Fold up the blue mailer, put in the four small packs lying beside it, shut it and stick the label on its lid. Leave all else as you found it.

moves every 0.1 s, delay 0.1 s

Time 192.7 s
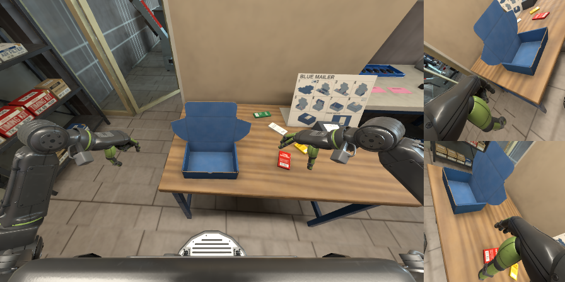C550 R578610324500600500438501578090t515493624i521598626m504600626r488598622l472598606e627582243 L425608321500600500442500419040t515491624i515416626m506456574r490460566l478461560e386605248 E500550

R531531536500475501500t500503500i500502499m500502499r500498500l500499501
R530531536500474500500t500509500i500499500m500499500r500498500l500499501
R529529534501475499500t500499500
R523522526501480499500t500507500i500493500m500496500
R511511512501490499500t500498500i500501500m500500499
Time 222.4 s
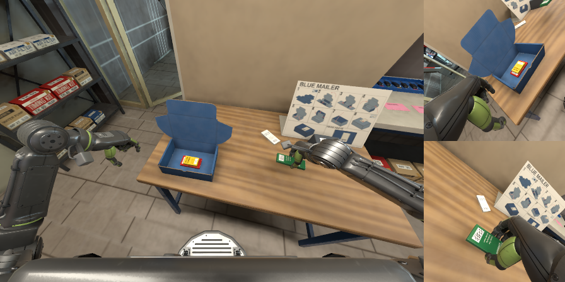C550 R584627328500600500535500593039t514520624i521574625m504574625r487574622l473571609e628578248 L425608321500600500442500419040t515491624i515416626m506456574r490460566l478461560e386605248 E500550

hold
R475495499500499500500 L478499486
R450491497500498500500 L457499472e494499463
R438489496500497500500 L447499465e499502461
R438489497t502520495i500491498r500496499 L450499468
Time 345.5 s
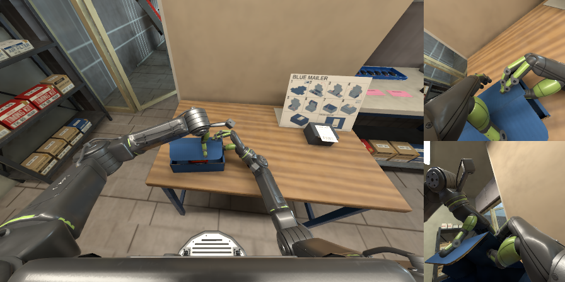C550 R503617350402510517503423564002t515528623i520546624m504546623r487546621l473546608e561628255 L493620346501600490504490401096t517535608i521383616m504379616r488384616l472387596e421585302 E500550

Lt495496503i501503502m500503503r499503503l497502502
Lt485495504i501508505m499509505r500516505l499505504
Lt485494504i501514505m499513504r499516505l498506505
Lt488488507i500516505m499514504r500516504l500507505
Lt490480509i499516504m500513503r500514502l500507505
Lt492479508i499513503m500511503r501511500l502508505
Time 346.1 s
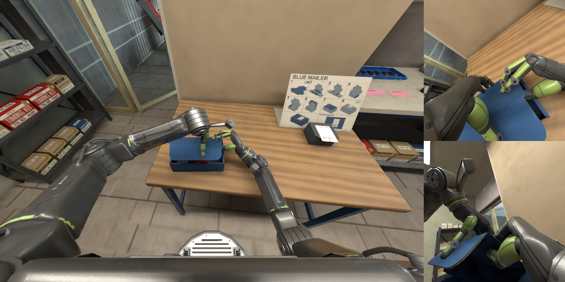C550 R503617350402510517503423564002t515528623i520545624m504546623r487545621l473546608e561628255 L493620346501600490504490401096t505528613i522399623m503394621r487402622l470394601e421585302 E500550

Lt490475507i499511502m500511503l502508504
Lt490472504m500511502l502507504
Lt495469503i500505501m500509502r500503500
Lt503468504i500507501r500503500
Lt514468503i500509501m501509501r500502500
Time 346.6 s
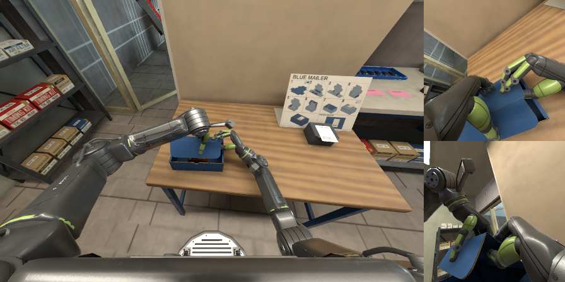C550 R503617350402510517503423564002t515528623i520546624m504545623r488545621l474545608e561628255 L493620346501600490504490401083t495506620i521410625m504407625r488411621l472405607e421585302 E500550

Lt515468500i500510500m501513500
Rl499500500 Lt515472498i500510499m500514499r499500500
Rt497530489i499487494m501490494r501496498 Lt514473497m499516498
R500502497t498514496i499494497m500495497r501498499
R500504496t500499500i501500500m500501500r500501500l501500500
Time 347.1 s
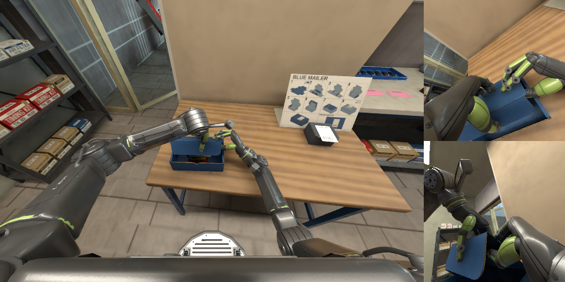C550 R503617350402510518504423564002t515528623i520546624m504546623r487545621l473546608e561628255 L493620346501600492503492400069t501494623i522413625m505409625r487412621l472405607e421585302 E500550

R501506495499500500500t500497500i501502501m500502500r500503500l500502500
R502507494498501500500t500496500i501505501m501504500r500504500l500503500
R507508492497502500500t500489500i500521501m499518501r499519500l498519501
R512509491495503500500t500484500i500524498m500524501r500526499l500532499
R517508492493505499500t501484500i500528495m501522499r500526497l502529498 Lt508496502i499497501m498503501r501499500
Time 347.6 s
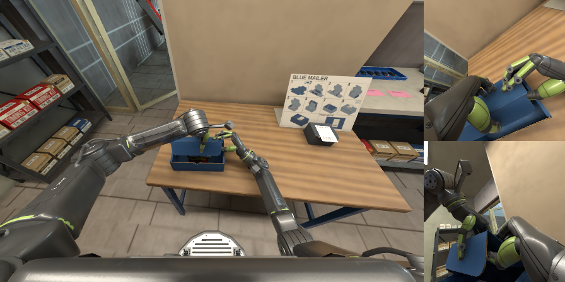C550 R505619349402510519505424565024t514520624i521559627m503560625r487559622l472559610e562629251 L493620346501600492503492400068t505494623i522413625m505410625r487412621l472405607e421585302 E500550

R520505494492507498500t501492500i500520496m502520498r502518497l503518497 Lt509495502i498498501m498505501
R521502495489508495500t500501500i500505500m501505500r501504500l500502500 Lt511494502i497499501m498507501
R522500496486509492500t500505500i500495502m500498501r500497502l499496501 Lt511492501i497499500m498509500
R523497495485509491500t500508501i500493503r500494502l498495502e551488485 Lt510490500i499500500m499509499
R523494493485508492500t500508501e566477493 Lt509488500i501501500m499510499
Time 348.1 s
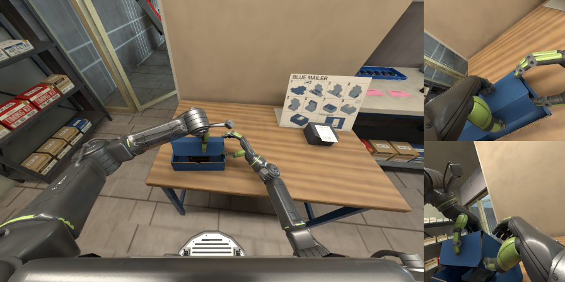C550 R516622346407523529509439578050t515512624i521577624m504577625r488577621l473579609e578627241 L493620347501600492503492400070t513496625i519411626m503411626r488411621l472405607e421585302 E500550

R516494494490506494500e553478500
R507496497496503498500i500499500e523489501
Re504498501
hold
hold
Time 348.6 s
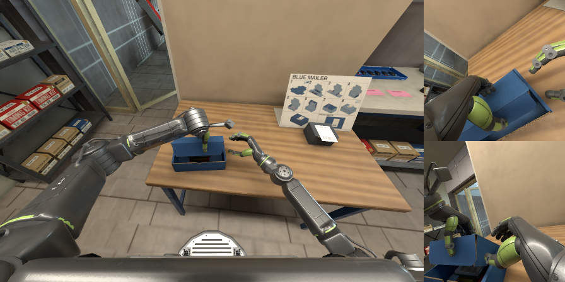C550 R522620345411533532512448585041t515519625i521574626m504575625r488575622l472577609e592621240 L493620347500600492503492400069t518495625i520411626m503412625r488411621l472405607e420585303 E500550

L499503497502499500500
L500506495506499501500
L500509493509499501500
L500511492510499501500
L499512492511499500500e495507494
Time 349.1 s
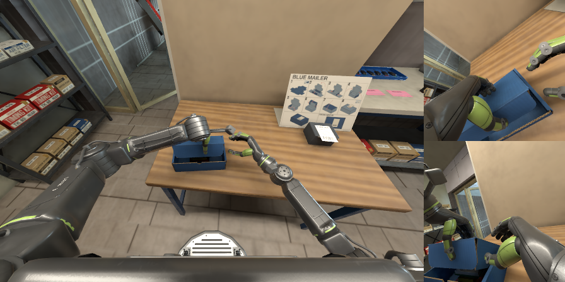C550 R522620345411533532512448585041t515519625i521574626m504575625r488575622l472577609e592621240 L493622345500600503503503400068t518495625i520411626m502412625r488411621l472405607e419588300 E500550

L499512493511500500500
L499511494510500501500
L500510495508499501500
L500507497505499500500
L499504498
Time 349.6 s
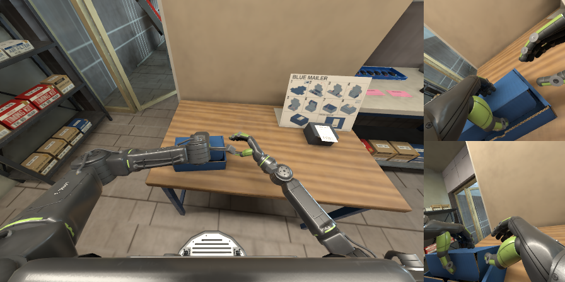C550 R522620345411533532511448585041t515519625i521574626m504575625r488575622l472577609e592621241 L493627343499598522503522402068t519495625i520411626m502412625r488411621l472405607e417591298 E500550

hold
hold
L499502499496499499500
L499503499494499499500
L499504498493499500500t500499500i501501499m503500500
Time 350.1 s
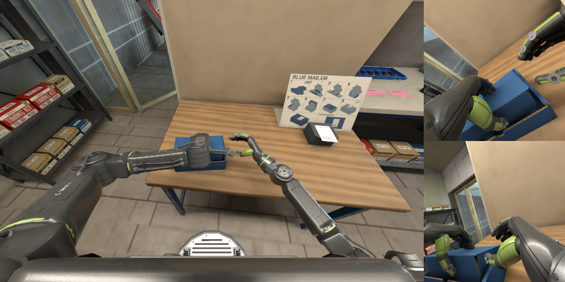C550 R522620345411533532512448585041t515519625i521574626m504575625r488575622l472577609e592621241 L493627343500598521504521402068t519494625i520411626m502412625r488411621l472405607e417591298 E500550

L499504498494499500500t498499500i502501499m504500500
Lt497498500i503501499m505501500
L500503499497500499500t496494500i502502500m505503501
Lt496489499i501503500m503505501
Lt496485499i499503501m500508502
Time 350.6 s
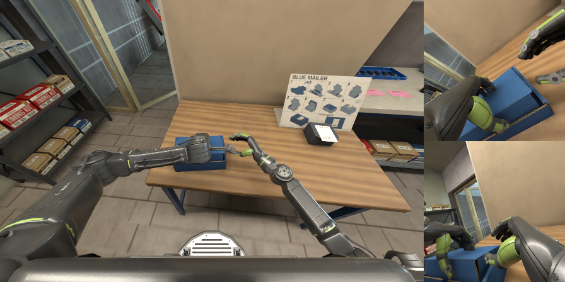C550 R522620345411533532511448585041t515519625i521574626m504575625r488575622l472577609e592621241 L493628343500599516505516401073t519498624i523412625m507409625r488411621l472405607e418591298 E500550

Lt496499500i497503501m497510501
Lt497511500i496503501m495512501
Lt498506502i496503501m495514500
Li498501500m495513498
Lt500512497i501498500m498506498
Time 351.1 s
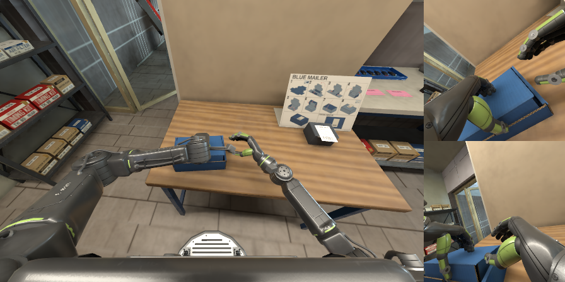C550 R522620345411532532512448585041t515519625i521574626m504575625r488575622l472577609e592621240 L493628343500599515504515401074t515505625i518415626m502418626r488411621l472405607e417591298 E500550

Lt500516494i503497499m500498497
Lt500518493m504491498
Lt500507497m506488499
Lt500499501m504491501
Lt500495502m501498502
